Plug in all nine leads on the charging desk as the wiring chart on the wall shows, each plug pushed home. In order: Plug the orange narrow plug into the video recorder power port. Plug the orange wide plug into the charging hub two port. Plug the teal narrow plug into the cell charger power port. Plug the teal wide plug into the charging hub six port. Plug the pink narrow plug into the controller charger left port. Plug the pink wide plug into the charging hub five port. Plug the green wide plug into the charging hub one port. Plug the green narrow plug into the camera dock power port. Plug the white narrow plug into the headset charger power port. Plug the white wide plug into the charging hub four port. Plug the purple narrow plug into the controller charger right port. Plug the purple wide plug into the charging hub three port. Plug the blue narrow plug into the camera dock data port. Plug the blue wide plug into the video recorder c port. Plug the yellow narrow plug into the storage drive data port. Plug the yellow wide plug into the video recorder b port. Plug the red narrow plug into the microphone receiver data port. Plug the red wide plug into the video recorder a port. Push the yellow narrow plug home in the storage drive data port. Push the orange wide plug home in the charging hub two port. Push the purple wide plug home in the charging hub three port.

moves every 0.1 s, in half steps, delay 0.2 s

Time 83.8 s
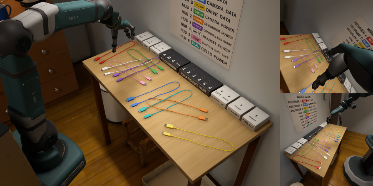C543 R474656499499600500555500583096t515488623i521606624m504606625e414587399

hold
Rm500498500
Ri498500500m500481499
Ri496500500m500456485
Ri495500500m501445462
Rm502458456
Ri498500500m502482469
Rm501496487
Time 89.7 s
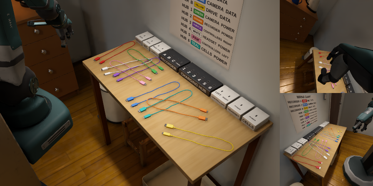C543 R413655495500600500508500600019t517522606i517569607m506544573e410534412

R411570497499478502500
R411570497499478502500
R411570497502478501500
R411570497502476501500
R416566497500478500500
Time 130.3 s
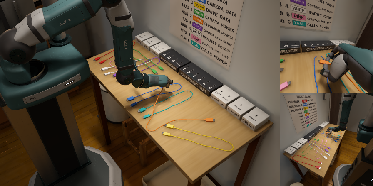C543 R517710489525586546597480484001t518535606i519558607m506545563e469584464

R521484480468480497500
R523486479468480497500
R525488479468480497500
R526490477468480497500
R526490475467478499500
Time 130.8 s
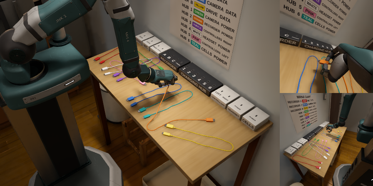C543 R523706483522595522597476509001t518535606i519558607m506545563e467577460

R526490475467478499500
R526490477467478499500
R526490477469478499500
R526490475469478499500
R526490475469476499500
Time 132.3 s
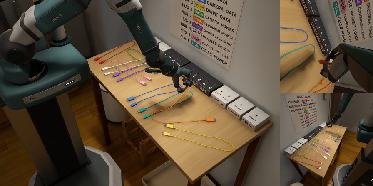C543 R540701467527591468575500566001t518535606i519558607m506545563e466573453

B478500500
B467500500
B457500500
B448500499
B441500499
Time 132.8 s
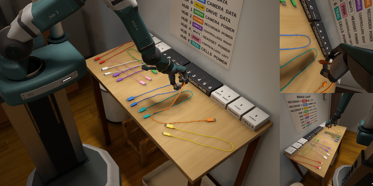C543 R534701475527591468575501566001t518535606i519558607m506545563e459573464

B436500500
B433500500
R500500500 B433500500
B434500499
B438500499
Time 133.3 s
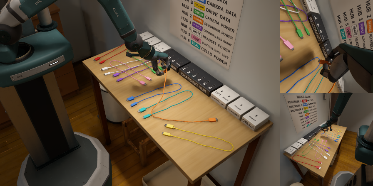C543 R515701502527591468575501566001t518535606i519558607m506545563e440573492

B444500500
B452500500
B461500500
B472500500
B483500500
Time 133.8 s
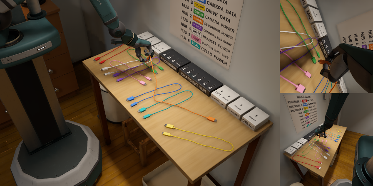C543 R498701527527591468575501566001t518535606i519558607m506545563e424573515

hold
hold
hold
hold
hold
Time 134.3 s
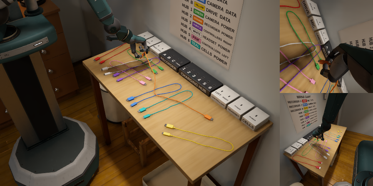C543 R495701532527591468575501566001t518535606i519558607m506545563e421573519

hold
R537488480500506500500
R578474462500510500500
R598474465500508500500
R603478478500506500500
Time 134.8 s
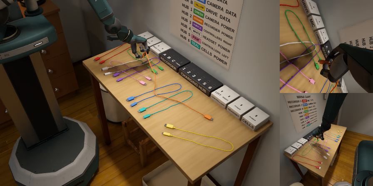C543 R500699529526591467577500564001t518535606i519558607m506545563e423574516

R606484495
R607488506
R608492512
R605500515
R586524517
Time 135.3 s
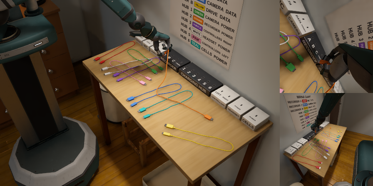C543 R528694527524591466580501561001t518535606i519558607m506545563e430589515

R566548517501498496500
R540554513
R518544510
R505524505
R500510502
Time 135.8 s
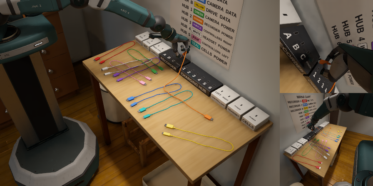C543 R546703530525591466579501561001t518535606i519558607m506545563e434616516

hold
hold
hold
R500504498507506497500
R501510494513514495500
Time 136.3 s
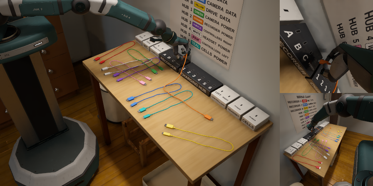C543 R547706531526591466579500561001t518535606i519558607m506545563e434617516

R502514492516516493500
R502514492513514495500
R501512496509508498500
R500510500504504499500
R498508502
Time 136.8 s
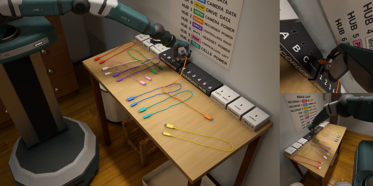C543 R547709530526593473585491551001t518535606i519558607m506545563e434618515

R496506501
R495504503
hold
R495504505
R493504505498498500500
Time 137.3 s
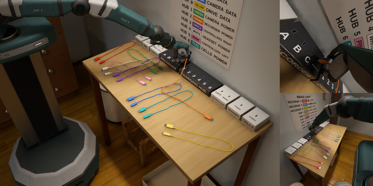C543 R547710530526593474586490550001t517536606i519558607m506545563e434618515

R492504508
R490504510500498502500
R490506510500498502500
R490508510
R492504508
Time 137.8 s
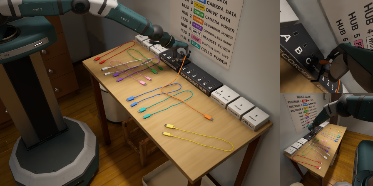C543 R545710532526593474585490552001t517536606i519558608m506545563e434616516

R494504509500498500500
R496504507
hold
hold
hold
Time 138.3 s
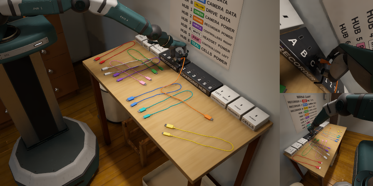C543 R544710534527593475584490553000t517536606i519558607m506545563e434616517

R498496498
R498492498
R500490498
R500490498
R500490500
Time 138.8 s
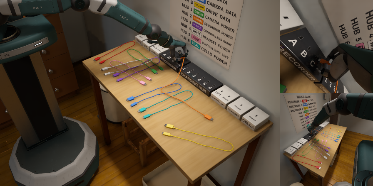C543 R544709534527593475584490553000t518536606i519558607m506545563e434614517

R502490498
R506488491
R512488484498502500500
R509492488
hold
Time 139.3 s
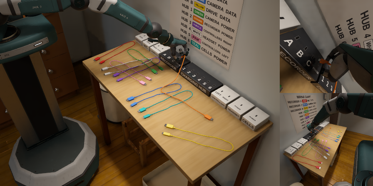C543 R545706532527593474585490552000t518536606i519558607m506545563e434613516

R500498500500500500500
hold
R498498500502502500500
R498486500510510502500t502517490
R500470498518518504500
R500460498521522505500
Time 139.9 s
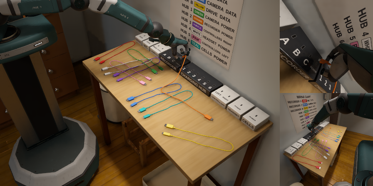C543 R545705532525594476586490549000t518536606i519558607m506545563e434612516

R497464497523524505500
R494470492523526505500
R488482489523526505500
R483492486523526505500
R481500483524526503500
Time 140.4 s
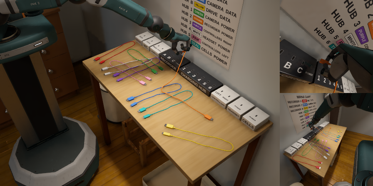C543 R544697531517598492596486526000t518536606i519558607m506545563e433604514

R478506481524528503500
R476510480523526505500
R474516478521526505500
R475518476522526503500
R472520477524528503500
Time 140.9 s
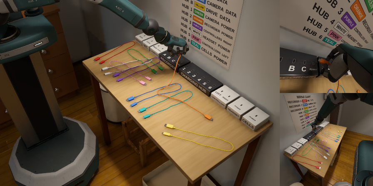C543 R538699527514599510599486498000t518536606i519558607m506545563e432598512

R472520477524528503500
R473522475522526503500
R473528475521526505500
R470534477522528503500
R472542477522526503500
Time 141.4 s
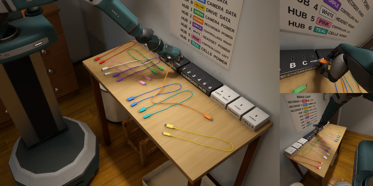C543 R531705521515595527595493471000t518536606i519558607m506545563e432595509

R480554481516522502500
R487564487512514501500
R491558494506508501500
R497544497
R498528498
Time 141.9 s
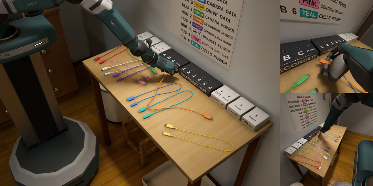C543 R526719518519591537589500455000t518536606i519558607m506545563e434604507

R498518498
R500508500
R500506500
hold
hold
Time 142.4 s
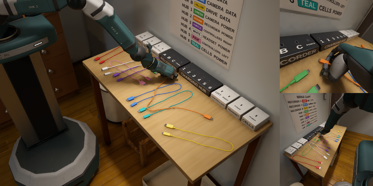C543 R526723518519591537589500455000t518536606i519558607m506545563e434607507

Rt501514492i502488495
R500506500500502498500t501511494i502490496
R500506500510510494500t501510495i501492497
R498508500519520488500t500509495i499492496
R498508500524524485500t501508496i499493497
R498510502526522483500t501507496
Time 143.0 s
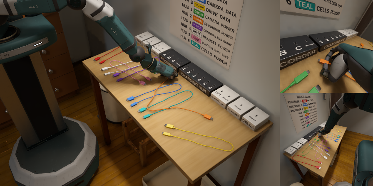C543 R526723518526587542586499448001t518536606i520558608m506545563e434608506

R498510502527522479500i501494498
R498510502527520479500t500507497
R498508502525518479500
R498508502523516479500t500506497
R500508502516510485500
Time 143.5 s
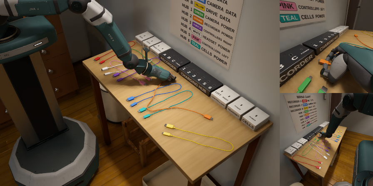C543 R527722518549569554574499433001t518536606i519558608m506545563e435612506

hold
hold
hold
Rt501510495i501490495m500500501
R497506503t501516491i502485491
R497500503t502517490i503485490
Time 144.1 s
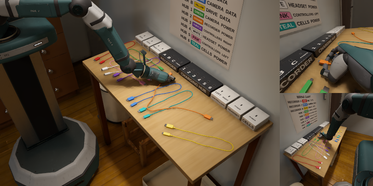C543 R527722518556561556571499430001t518535606i519558608m506544562e435615506

R499492504500500500500i503484490
R499480504489494502500t502517490m501501500
R501472504476486505500
R502468502470482506500
R500470502468480505500
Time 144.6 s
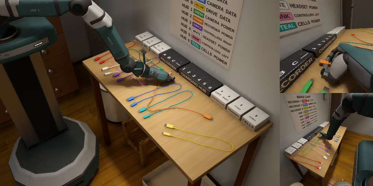C543 R527720518553565554574496432001t517536606i518558608m506545563e435610506

R502470502468480505500
R503472503470480506500
R505474503470480506500
R507476506470478506500
R508476508470478506500
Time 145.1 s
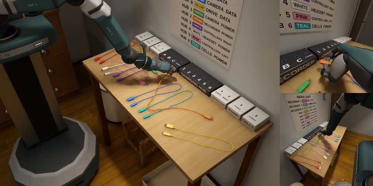C543 R527713518541581541585482450001t517536606i518558608m507545563e434601507

R510478508472478506500
R512478509472478506500
R512480511472476506500
R512480511472476504500
R514480511472476504500
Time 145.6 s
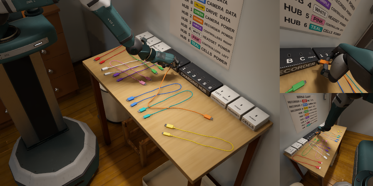C543 R529707519530592524594476474001t517536606i518558608m507545563e432596508

R515482514472476504500
R515482514472474504500
R515484514472474504500
R517484514474476505500
R517484514474476505500
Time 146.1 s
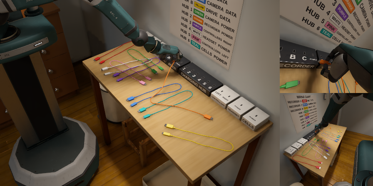C543 R533703522523597505597477503001t517536606i518558608m507545563e432595510

R517484514474474505500
R517484514473474502500
R517486514475474503500
R517488516475474503500
R517490516475472503500
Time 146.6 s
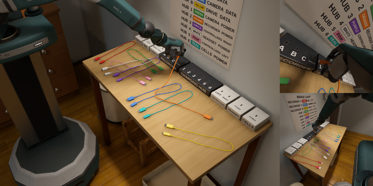C543 R538699525521597486594484530001t517536606i518558608m507545563e432597513

R519492517475472503500
R519498517477474503500
R521514517479476503500
R519532515483480502500
R516540512
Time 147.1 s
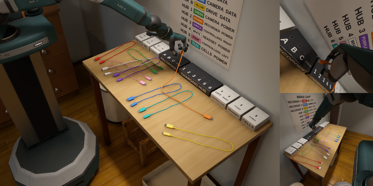C543 R543697528524592470583496555001t517536606i518558608m507545563e433604515

R510538508498496500500
R505524503
hold
hold
hold
